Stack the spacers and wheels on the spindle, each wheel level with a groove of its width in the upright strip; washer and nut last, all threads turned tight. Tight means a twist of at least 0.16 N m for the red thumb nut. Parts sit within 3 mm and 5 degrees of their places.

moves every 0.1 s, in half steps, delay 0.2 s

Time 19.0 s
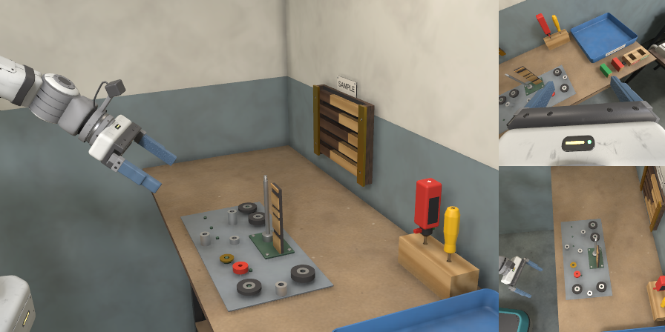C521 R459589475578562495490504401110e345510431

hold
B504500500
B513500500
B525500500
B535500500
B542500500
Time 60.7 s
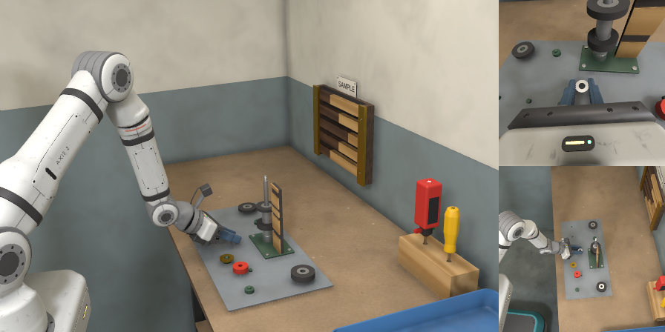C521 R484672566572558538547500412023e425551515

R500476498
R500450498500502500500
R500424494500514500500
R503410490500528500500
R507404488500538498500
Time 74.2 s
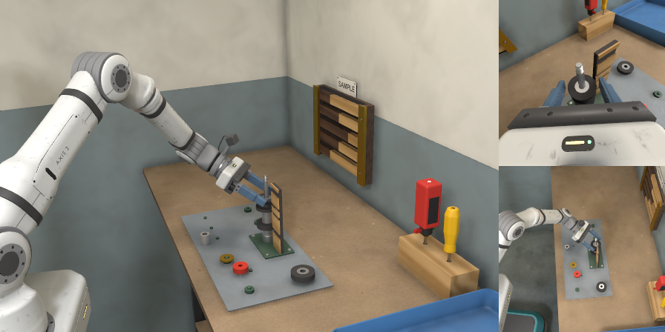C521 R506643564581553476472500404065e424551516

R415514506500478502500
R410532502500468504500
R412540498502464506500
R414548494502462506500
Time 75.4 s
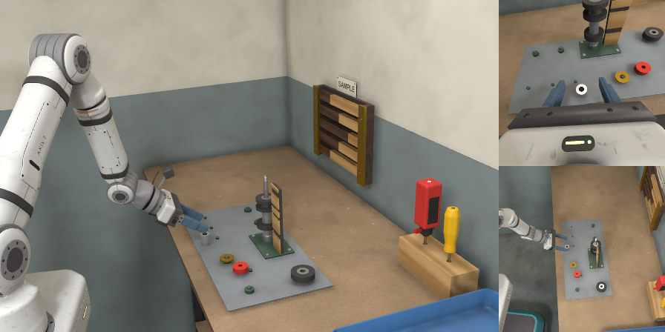C521 R462660565578558522527500404065e406541515

hold
R500500500
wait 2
R512512503500500500475
R524524508
R526536508
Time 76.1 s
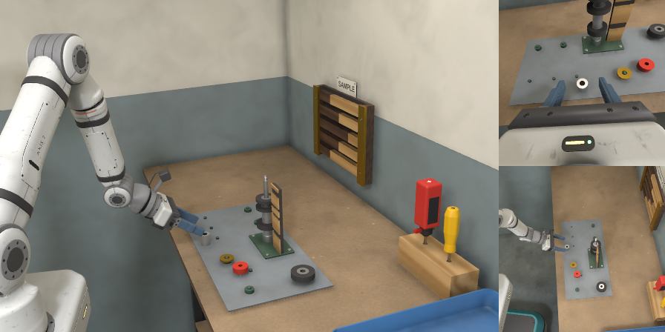C521 R460662564577559524530500404065e405541515

R518536505
R508530503
R504520502
R500510500
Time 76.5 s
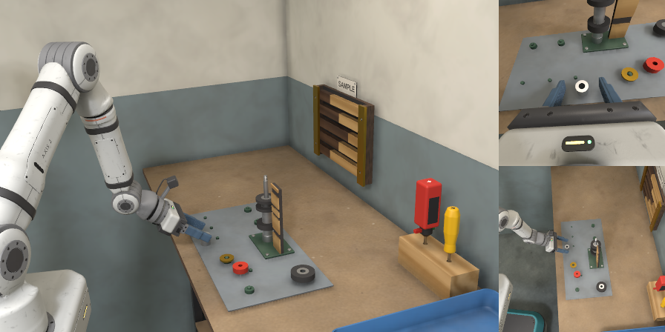C521 R464668566577559524529500404065e408546518

hold
hold
R500500500
hold
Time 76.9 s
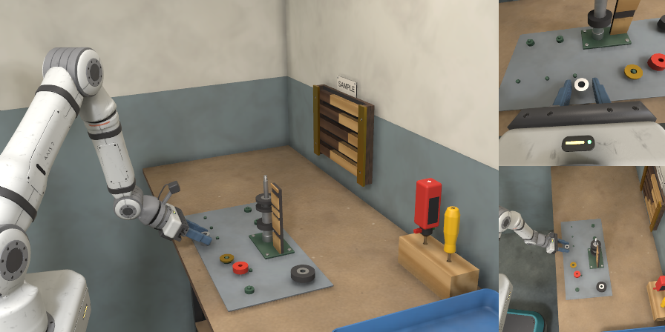C521 R465670566577559524530500404040e409549520

hold
hold
R500500500500500500460
hold
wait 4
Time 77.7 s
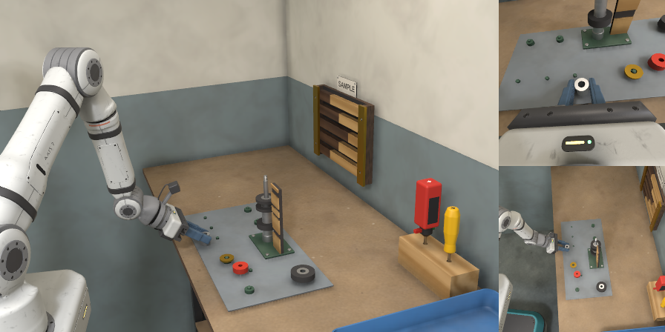C521 R465671566577559524530500404025e409549520

R500486500
R500464500
R504436498500502500500
R512410499500506500500
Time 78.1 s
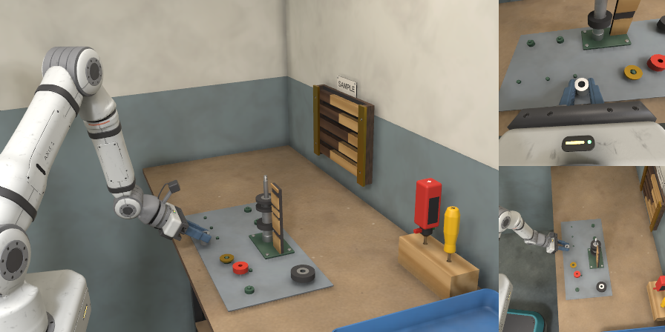C521 R465669566577559524530500404024e409548520

R528398500500512500500
R542396499500518500500
R560404498500524500500
R572412497500530500500
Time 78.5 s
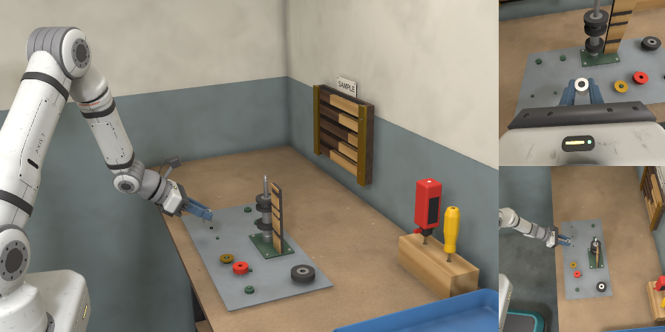C521 R469651566578559520524500403024e407538511

R582420495500536500500
R588426496500540498500
R588432496500540498500
R582438495498536500500
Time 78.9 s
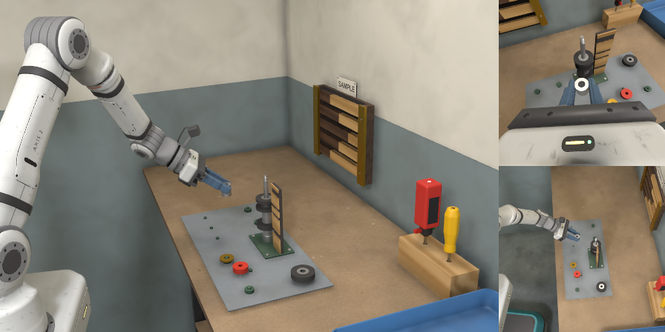C521 R483634565580559502502500400024e410532503

R574448497500530500500
R564464496500524498500
R552484499500518498500
R536498500500510500500
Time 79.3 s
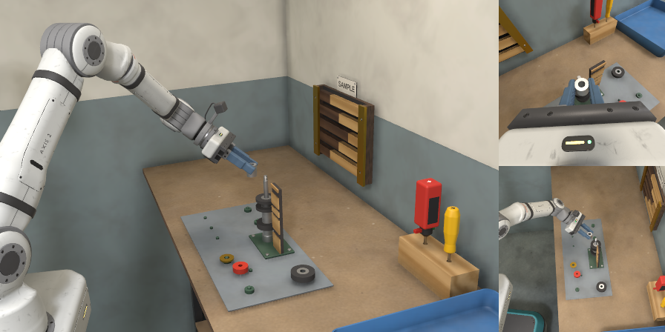C521 R500622564579559483479500402024e416536505

R520504501500504500500
hold
hold
hold
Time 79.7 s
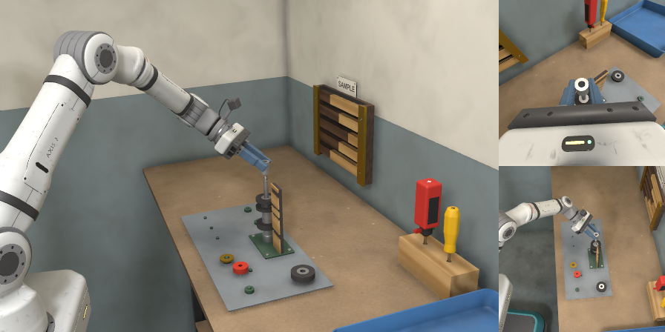C521 R506622564577559477472500404024e421540507

hold
R500506500
R500514500
R500522498
R500526498
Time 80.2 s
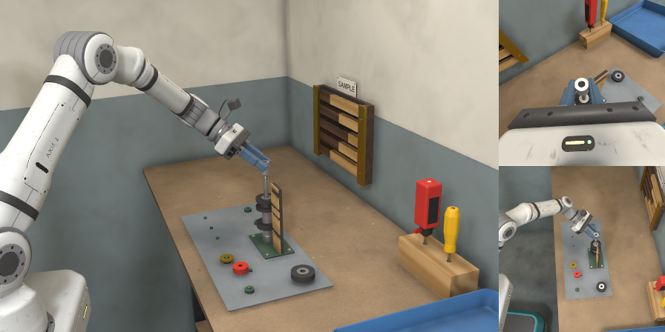C521 R506622564578559478472500404024e421540507

R500530500
R500534500
R500546500
R500550500
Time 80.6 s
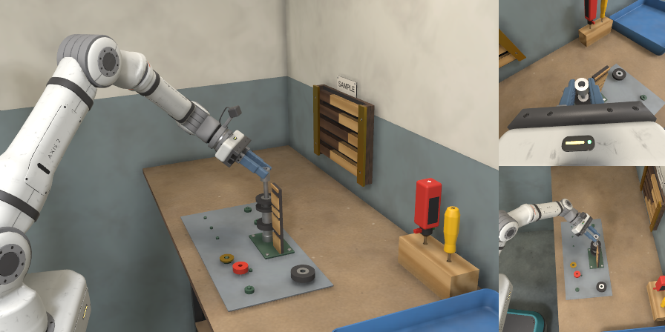C521 R506627564578559478472500404024e422542509

R500546500
R500532500
R498516500
hold
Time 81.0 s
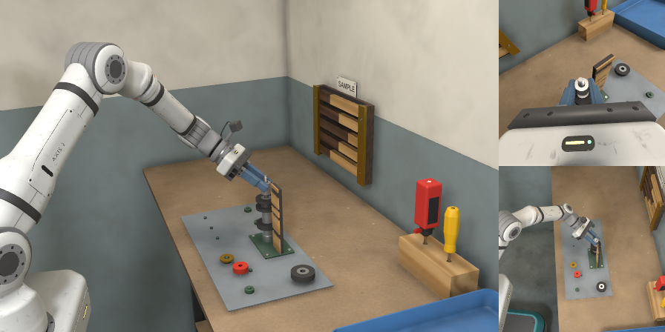C521 R506636564578559477472500404024e424546512

R500500500
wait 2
R500500500500500500540
R500500500500500500540
R500500500500500500540
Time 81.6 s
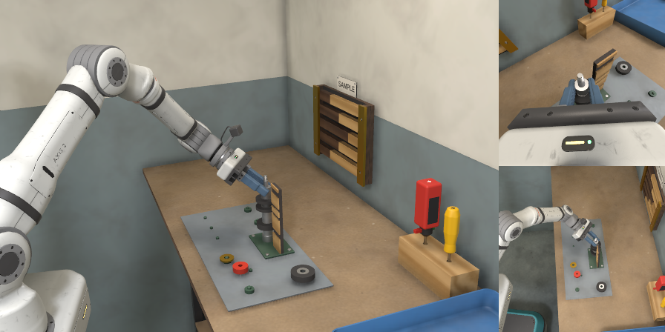C521 R506639564577559478472500404024e424547513

R500500500500500500540
R500498500500500500532
hold
hold
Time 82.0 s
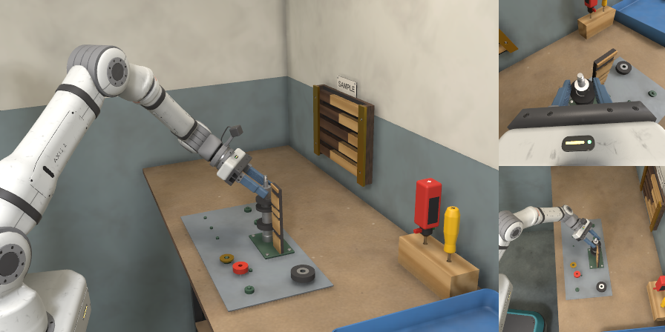C521 R506639564577559478472500404047e424547513

hold
R488496503
R467492508
R446484504
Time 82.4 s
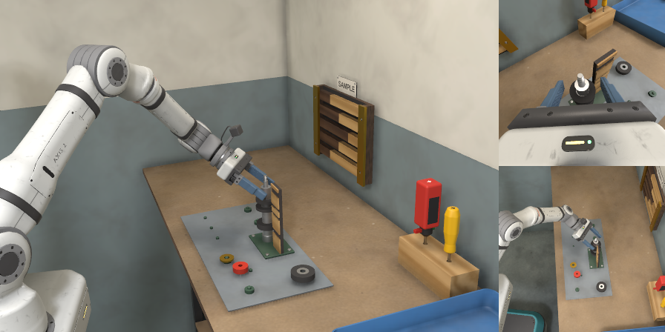C521 R506639564577559478472500404070e424547513

R429476487500498498500
R439476458500496498500
R469486420
R503504396500496500500
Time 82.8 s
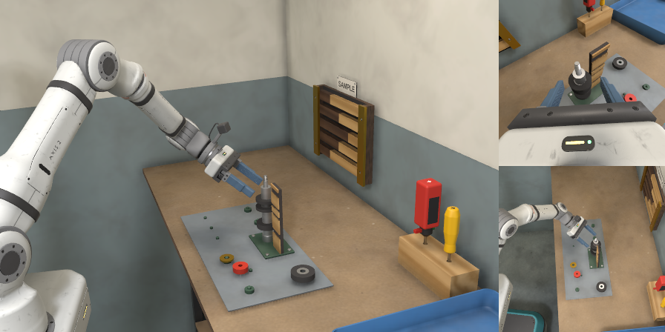C521 R497636564578559478473500404070e419543511

R523520391498494500500
R535534400498492500500
R546544411500494498500
R555556419500496498500
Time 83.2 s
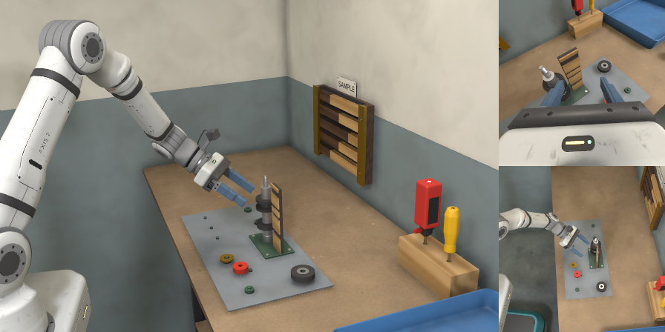C521 R495636546579558481476500403070e417533501

R561562428500496500500
R564566440498496500500
R563564450500496500500
R557558460500496498500
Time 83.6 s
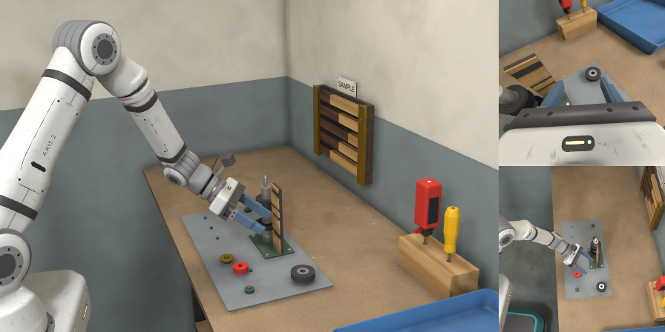C521 R505646529580557484480500402070e426535497

R546546469
R536534476500498500500
R525524486500498500500
R515514491
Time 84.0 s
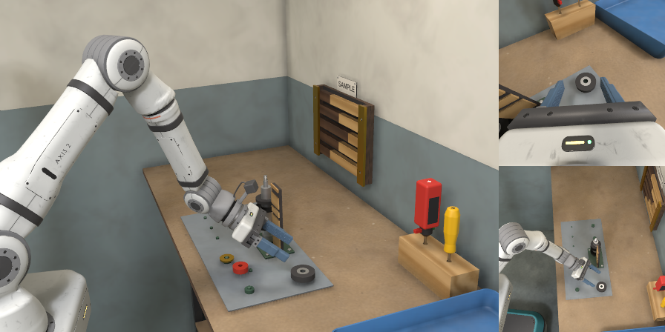C521 R517658520581557486483500402070e438542497

hold
hold
hold
hold
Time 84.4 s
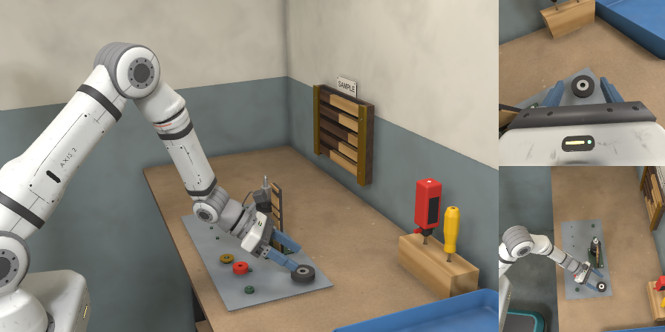C521 R520662518581557487484500401070e441545497

hold
R512512497
R522524495
R524536496
R518536497
R508530499
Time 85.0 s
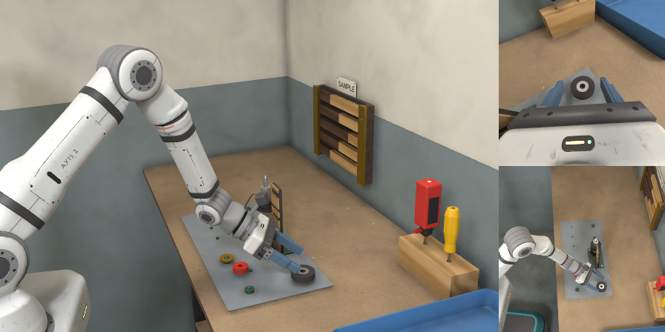C521 R522664518581557486483500401070e443547497

R504520500
R500510500
hold
hold
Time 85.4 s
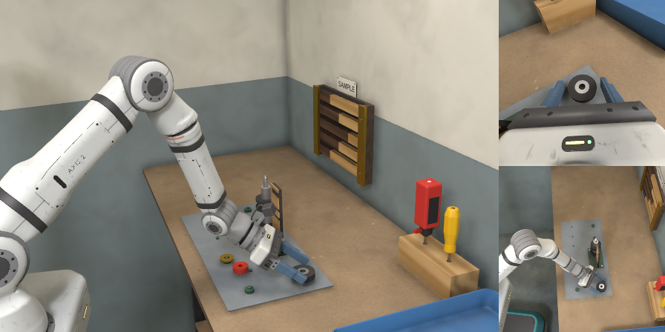C521 R525670517581557486483500401070e447552499

hold
R500500500500500500460
R500500500500500500460
R500500500500500500460
R500500500500500500460
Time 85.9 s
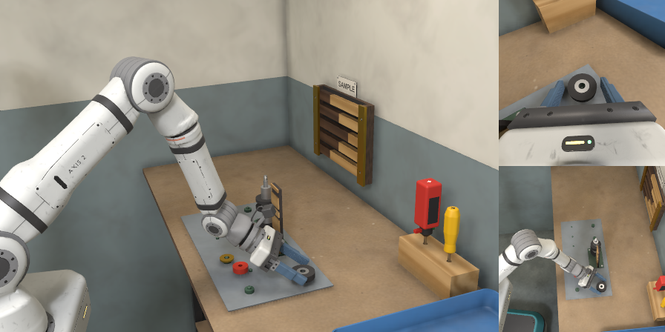C521 R525671517581557487483500401067e447553499

R500500500500500500460
R500500500500500500490
R500496500500500500490
R500478500500500500490
R498454500
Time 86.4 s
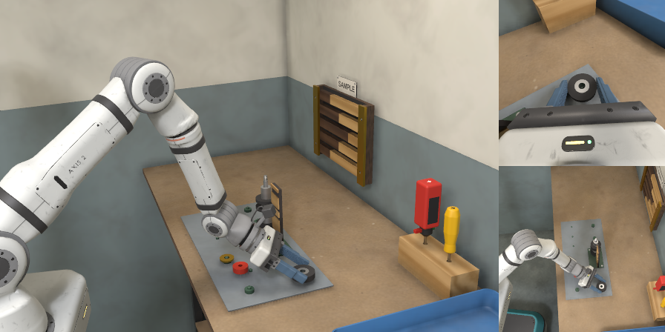C521 R525671517581557486483500401055e447553499

R498428502
R498408506
R495398512
R491394517500502500500
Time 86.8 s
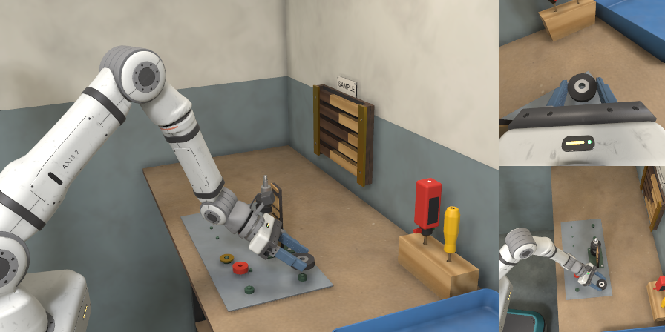C521 R525660518581557487484500401055e444547496

R488396527
R486400537500504500500
R481408549500504500500
R476416561500504500500
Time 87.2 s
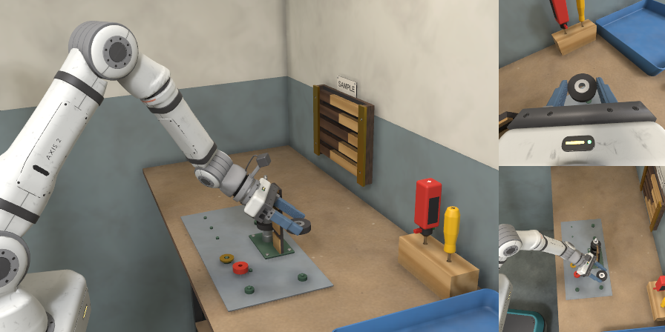C521 R523639522581557486483500402055e434534490

R471432574500506500500
R466448584500506500500
R464466592500508500500
R464478594500508498500
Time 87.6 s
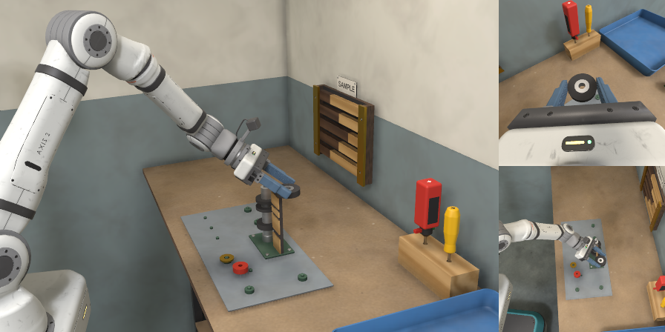C521 R518624535580557483479500402055e425529490

R464492590500506498500
R466504584500504500500
R473512568500504500500
R481516553500504500500
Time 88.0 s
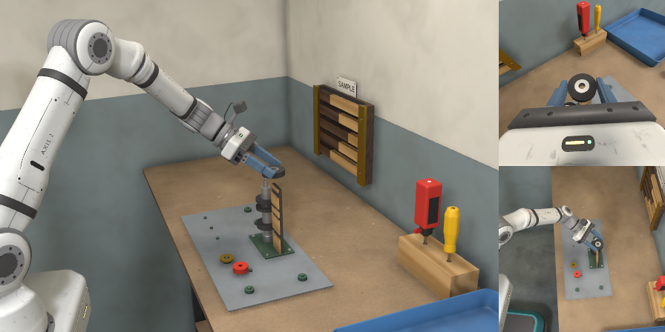C521 R510620553580557479474500403055e422534499

R488516535
R491512519
R495508508
hold
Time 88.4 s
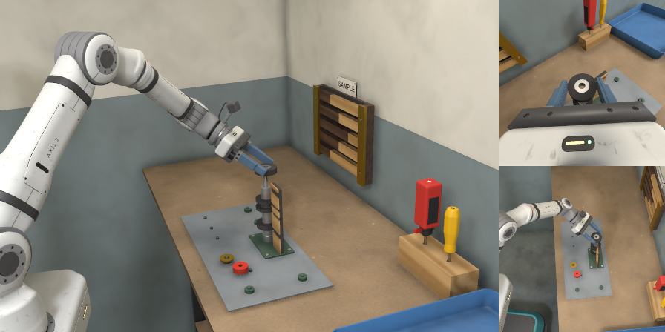C521 R507623563579557477472500404055e421540507

hold
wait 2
R500506500
R500512500
R500520500
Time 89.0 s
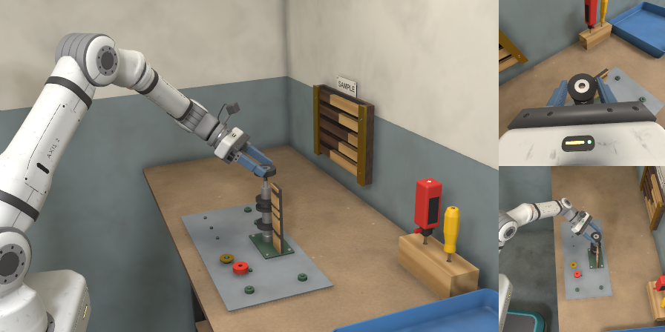C521 R506624564579557477472500404055e421541508

R500522500
R500526500
R500526500
R500526500
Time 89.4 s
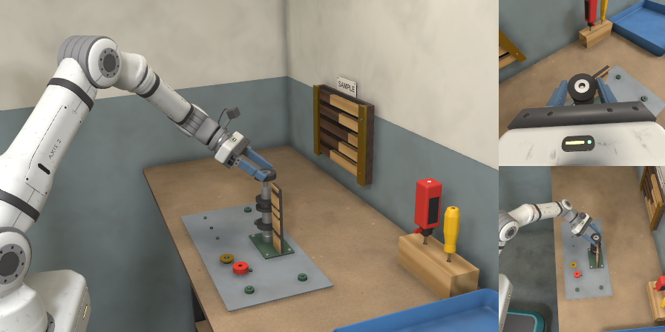C521 R506627564579557477472500404055e422543509

R500522500
hold
R498504500
hold
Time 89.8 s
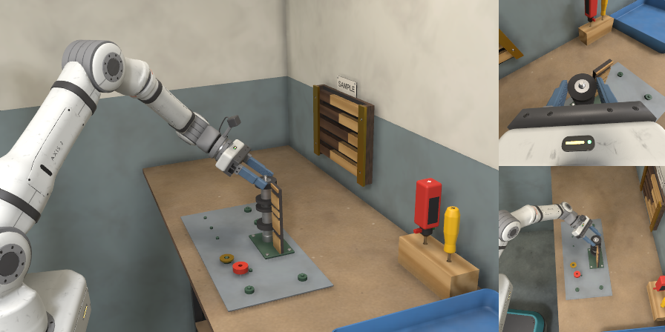C521 R506633564579557477472500404055e423545511

hold
hold
R500500498500500500510
hold
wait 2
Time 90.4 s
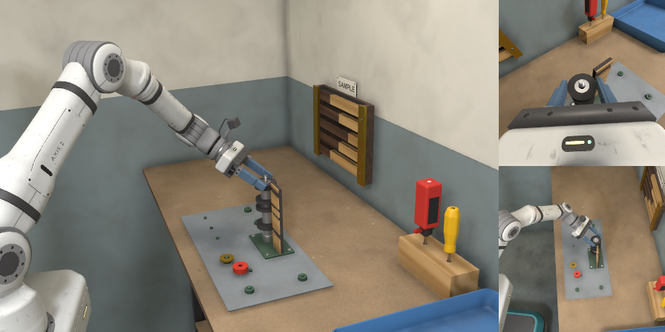C521 R506633564579557477472500404055e423545511

hold
hold
R490496503
R469490508
R444494502500498500500
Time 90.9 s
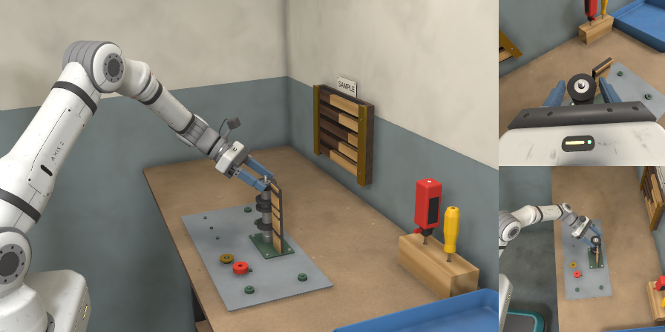C521 R506633564579557477472500404065e423545511

R423508487500492500500
R418530467500488502500
R423546451500484502500
R432560443500482502500
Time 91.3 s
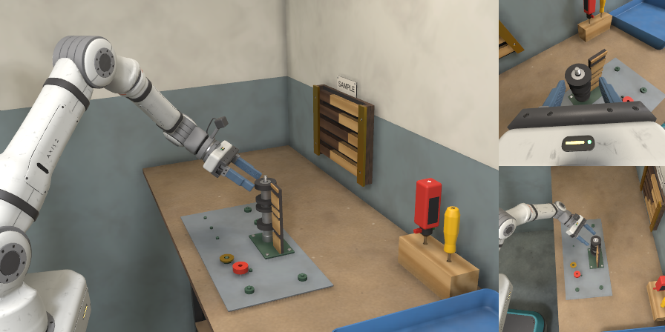C521 R497633564580557479474500403065e418541510

R438568440500480502500
R448570442500480504500
R459570445500480504500
R471566454500480504500
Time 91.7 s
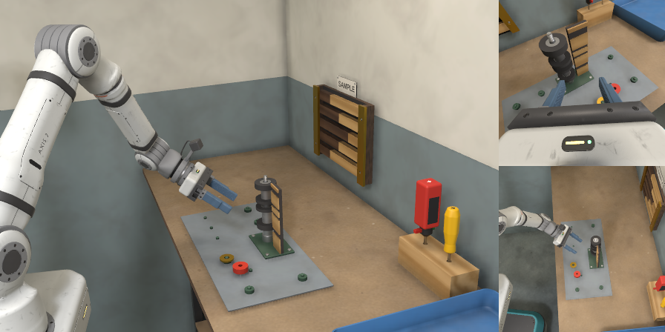C521 R482644553581557489487500401065e412536507

R483558461500482504500
R490544471500488502500
R497530482500492502500
R499518490
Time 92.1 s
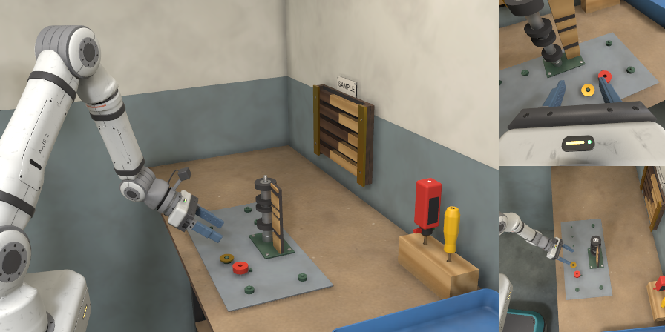C521 R475657544580559500501500400065e413537508

R500508494500498500500
hold
hold
hold
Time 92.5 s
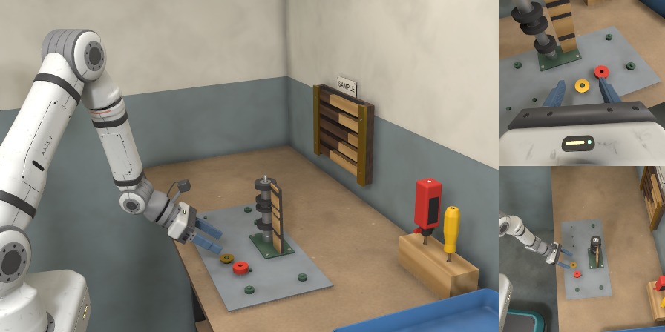C521 R475662541580560504504500400065e414539509

hold
R514512503500500500485
R524526504
R526536504
R518536501
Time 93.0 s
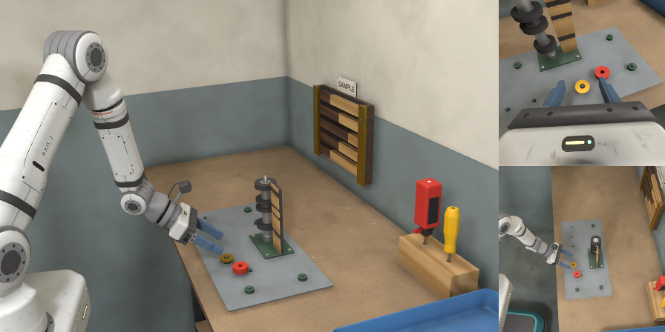C521 R477663541580560504505500400065e415540510

R510528501
R504522500
hold
R498504500
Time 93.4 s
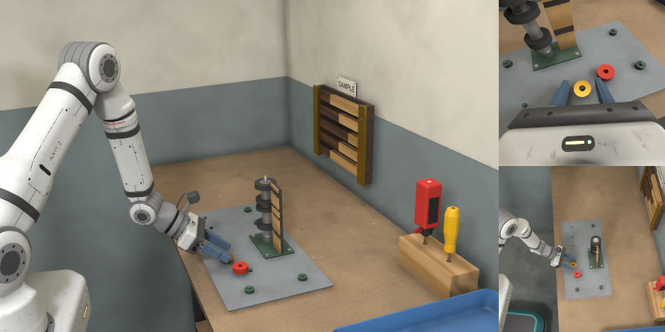C521 R480670541580560504504500400050e419546513

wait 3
R500500500500500500460
R500500500500500500460
R500500500500500500460
R500498500500500500460
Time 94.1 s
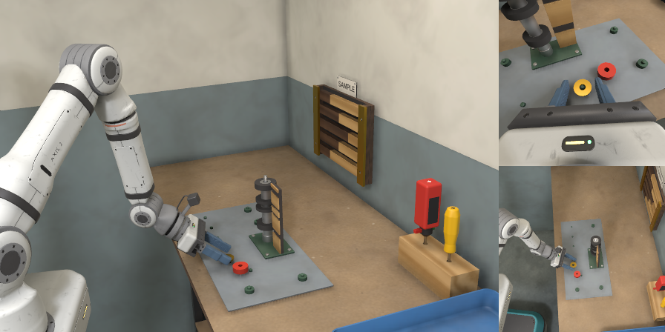C521 R480671541580560504505500400050e420547514

R500498500500500500461
hold
R500488500
R500468500
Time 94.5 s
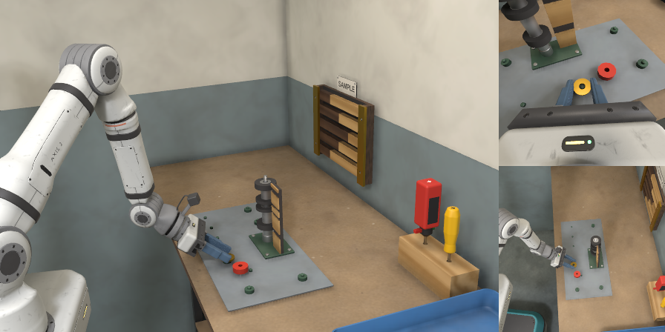C521 R480671541580560504505500400032e420547514

R502440500
R506414504500502500500
R511400509500504500500
R519394517500508500500
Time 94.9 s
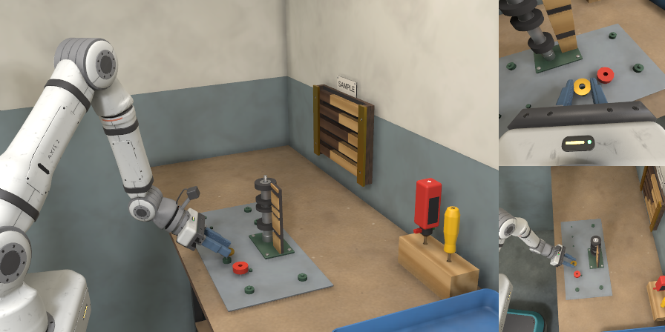C521 R480665542580560504505500400032e418542511

R528398524500512500500
R540404533500516500500
R549412541500518500500
R557420548500522498500
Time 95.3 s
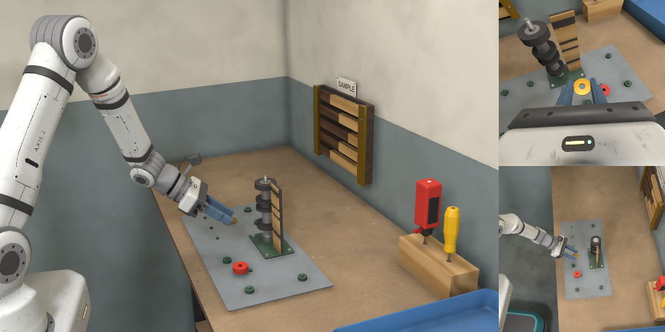C521 R484644545580560500500500400032e413531500

R561434552500524498500
R561448552500524500500
R555464550500520500500
R547478543500516498500
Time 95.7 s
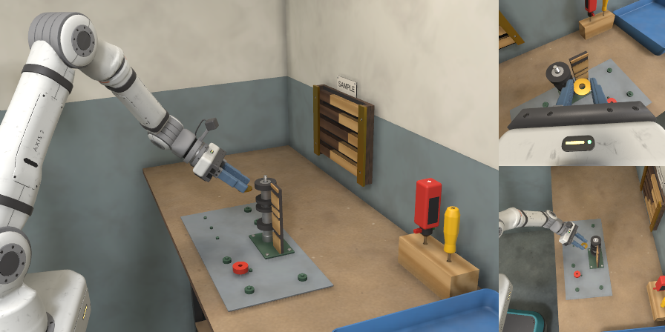C521 R494628554579560488485500401032e415531499

R536494532500510498500
R527504522
R515506511500502500500
hold
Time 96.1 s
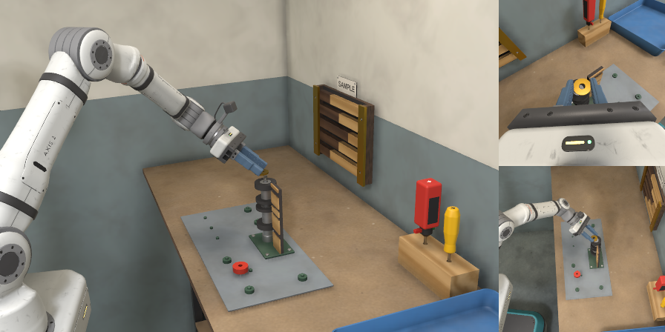C521 R504623562577560478473500404032e420539506

R500500502
hold
hold
R498506500
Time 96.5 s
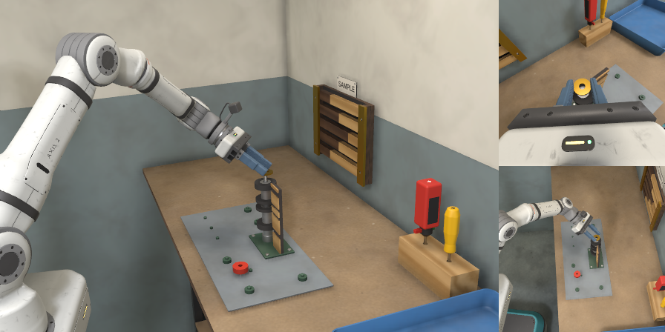C521 R506624564577560477472500404032e421541508

R496512500
R496518502
R498522502
R500522500
